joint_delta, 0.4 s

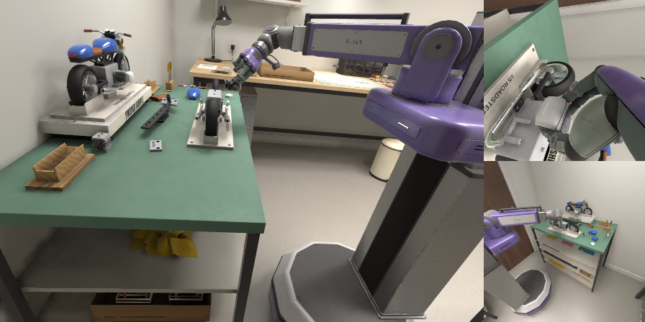R joints 44 86 31 56 -88 -148, 549 -243 1018, 68 0 -73, 6 100 5, 29, tips 15 26 122, 23 69 123, 6 69 122, -8 28 64, -17 31 56. Torso joints 703. Base. Camera 603 656 1201, -11 -87 -48, -99 7 11

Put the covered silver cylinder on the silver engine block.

R503467507490527435485t503526490i499487497m499488496r500500499l500500501 B500500500
